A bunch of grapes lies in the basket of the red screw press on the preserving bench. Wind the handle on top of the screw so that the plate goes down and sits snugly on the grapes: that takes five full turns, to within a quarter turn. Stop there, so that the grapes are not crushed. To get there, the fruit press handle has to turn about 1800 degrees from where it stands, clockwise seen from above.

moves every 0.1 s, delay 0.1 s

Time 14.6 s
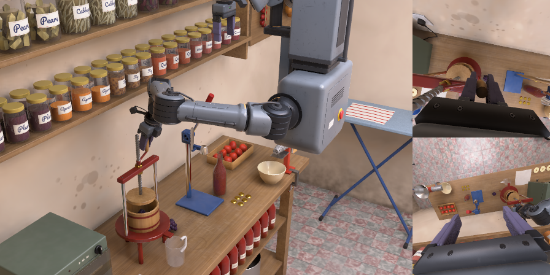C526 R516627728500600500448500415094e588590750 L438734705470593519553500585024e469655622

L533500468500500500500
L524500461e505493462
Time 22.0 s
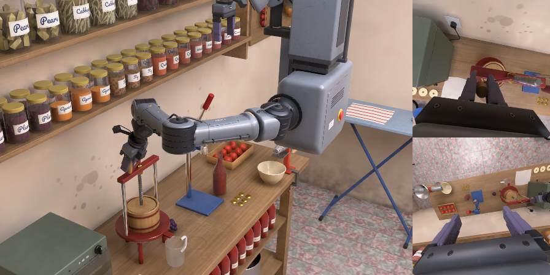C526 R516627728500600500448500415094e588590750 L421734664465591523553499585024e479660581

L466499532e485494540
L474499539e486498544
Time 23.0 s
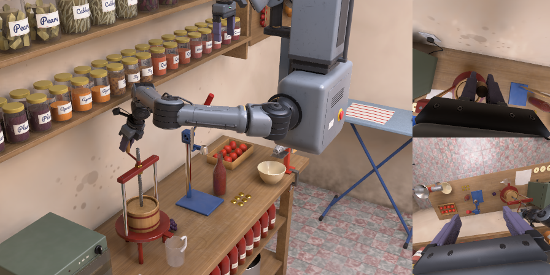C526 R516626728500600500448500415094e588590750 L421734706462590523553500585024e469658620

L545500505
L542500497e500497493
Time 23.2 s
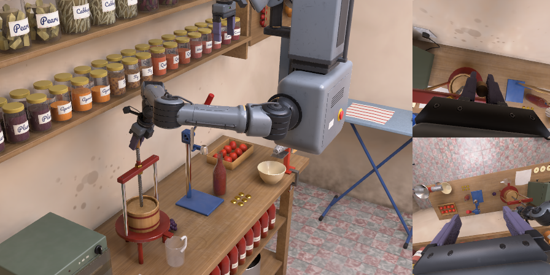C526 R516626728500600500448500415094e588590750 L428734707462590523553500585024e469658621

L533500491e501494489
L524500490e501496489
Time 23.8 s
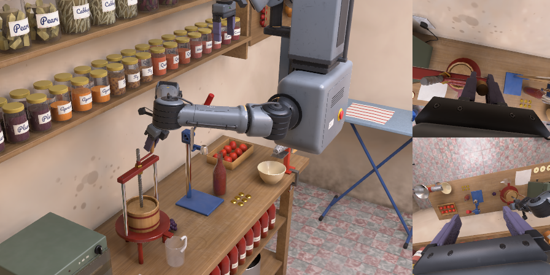C526 R516626728500600500448500415094e588590750 L441734704463590523553500585024e469657616

L502500499500499500540
hold
hold
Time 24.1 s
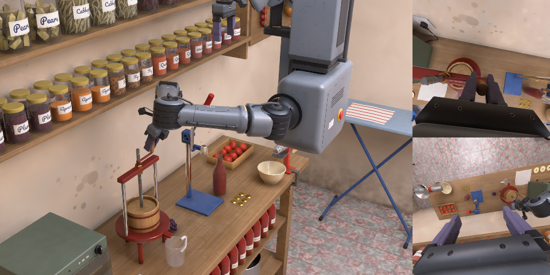C526 R516626728500600500448500415094e588590750 L441734704462590523553500585024e469657616

hold
hold
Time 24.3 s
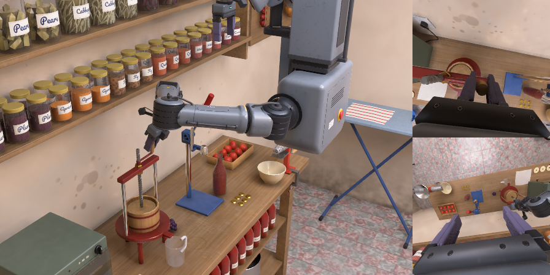C526 R516626728500600500448500415094e588590750 L441734704462590523552500585033e469657616

hold
hold
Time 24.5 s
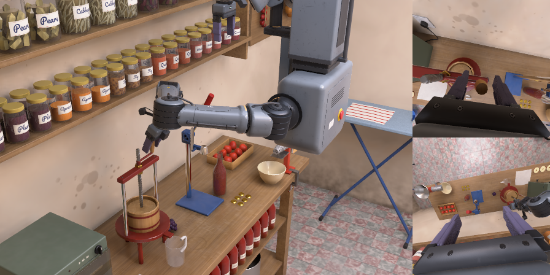C526 R516626728500600500448500415094e588590750 L441734704462590523552500585062e469657616

hold
L501498499500501500500
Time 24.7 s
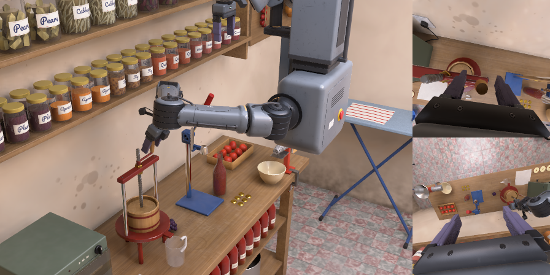C526 R516626728500600500448500415094e588590750 L441734704462590523552500585064e469657616

L509487494502504502500
L518475489504507504500
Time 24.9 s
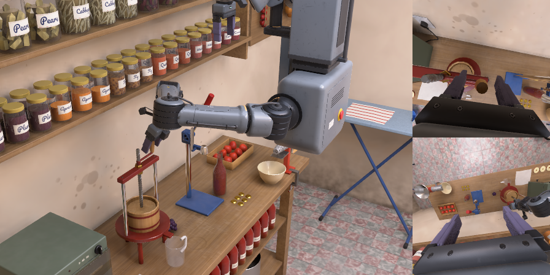C526 R516626728500600500448500415094e588590750 L443731703462589525555500584064e469656613

L522470485506510506500
L524470485507513508500
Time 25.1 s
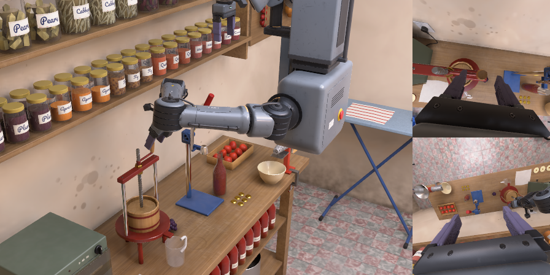C526 R516626728500600500448500415094e588590750 L447726700460587530559499581064e470655610

L526471484507514508500
L527473484507513507500
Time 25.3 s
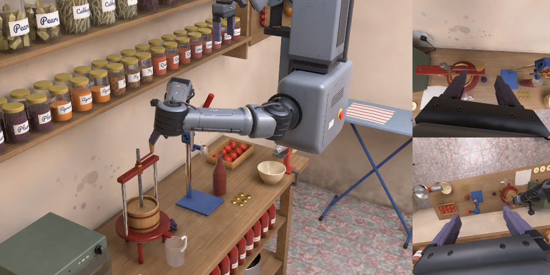C526 R516626728500600500448500415094e588590750 L453719697458582539567499574064e472654600

L528477483506512506500
L527482484505509505500
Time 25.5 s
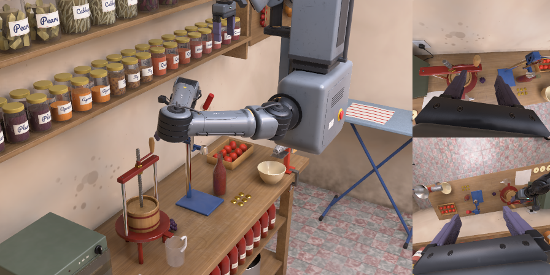C526 R516626728500600500448500415094e588590750 L459714693458578547574499567064e475654590

L517490490503505503500
L505497497
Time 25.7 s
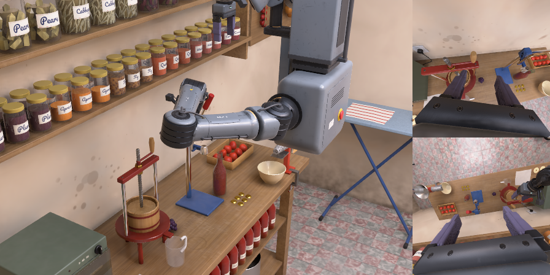C526 R516627728500600500448500415094e588590750 L464710690458574552578500563064e479655582

hold
hold
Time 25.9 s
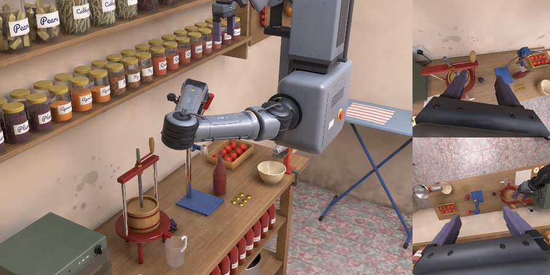C526 R516626728500600500448500415094e588590750 L465710690458574553578500562064e480655581

hold
hold
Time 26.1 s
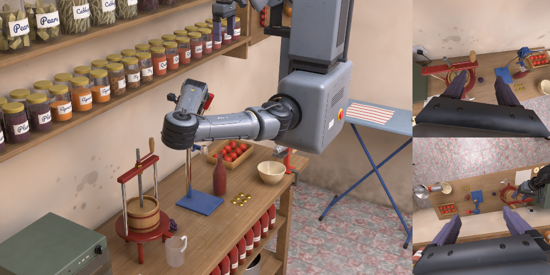C526 R516626728500600500448500415094e588590750 L465710690458574553578500562064e480655581

hold
hold
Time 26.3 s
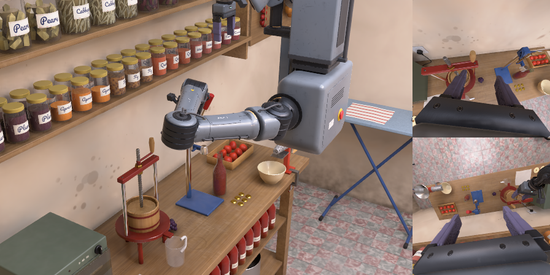C526 R516626728500600500448500415094e588590750 L465710690458574553578500562064e480655581

hold
hold
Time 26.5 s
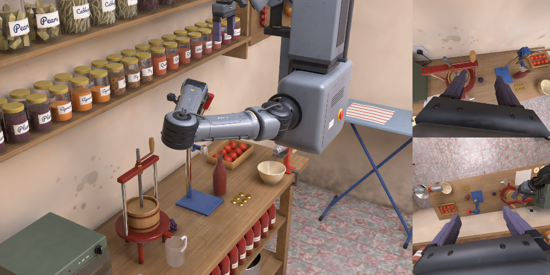C526 R516626728500600500448500415094e588590750 L465710690458574553578500562064e480655581

hold
hold
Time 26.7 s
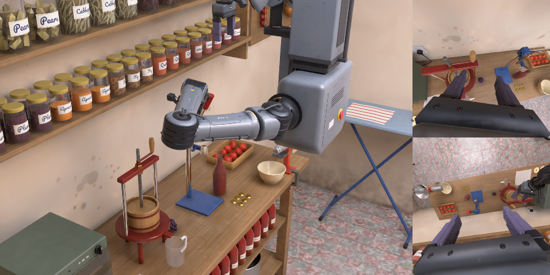C526 R516626728500600500448500415094e588590750 L465710690458574553578500562064e480655581

done
